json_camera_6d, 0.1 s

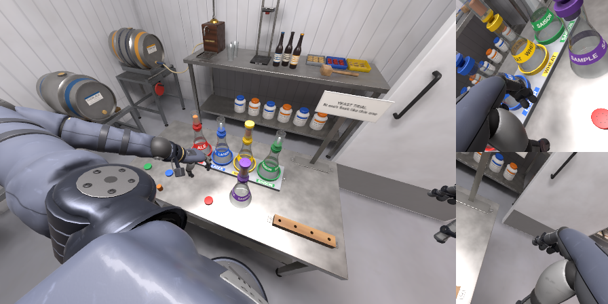R 468 137 336, 0 66 75, 63 -58 52, 96, tips 15 -12 123, 21 106 124, 4 106 125, -13 107 122, -28 104 102. L -122 82 656, -1 66 75, -83 42 -38, 56, tips 15 -11 124, 23 -83 125, 6 -82 125, -10 -40 66, -21 -39 60. Head 39 48. Camera 684, 0 -66 -75
{"right": {"position": [0.468, 0.137, 0.336], "rotation": [-0.778, -0.470, 0.417, 0.628, -0.582, 0.516], "gripper": 0.096, "thumb": [0.015, -0.012, 0.123], "index": [0.021, 0.106, 0.124], "middle": [0.004, 0.106, 0.125], "ring": [-0.013, 0.107, 0.122], "little": [-0.028, 0.104, 0.102]}, "left": {"position": [-0.122, 0.082, 0.656], "rotation": [0.564, 0.624, -0.540, -0.826, 0.419, -0.377], "gripper": 0.056, "thumb": [0.015, -0.011, 0.124], "index": [0.023, -0.083, 0.125], "middle": [0.006, -0.082, 0.125], "ring": [-0.010, -0.040, 0.066], "little": [-0.021, -0.039, 0.060]}, "head": [0.679, 0.846]}

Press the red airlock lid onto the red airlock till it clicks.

{"right": {"position": [0.468, 0.137, 0.336], "rotation": [-0.778, -0.471, 0.417, 0.628, -0.582, 0.516], "gripper": 0.096, "thumb": [0.015, -0.012, 0.123], "index": [0.021, 0.106, 0.124], "middle": [0.004, 0.106, 0.125], "ring": [-0.013, 0.107, 0.122], "little": [-0.028, 0.104, 0.102]}, "left": {"position": [-0.107, 0.135, 0.658], "rotation": [0.427, 0.675, -0.601, -0.904, 0.319, -0.284], "gripper": 0.056, "thumb": [0.015, -0.011, 0.125], "index": [0.024, -0.083, 0.125], "middle": [0.006, -0.083, 0.125], "ring": [-0.010, -0.040, 0.066], "little": [-0.021, -0.039, 0.059]}, "head": [0.682, 0.845]}
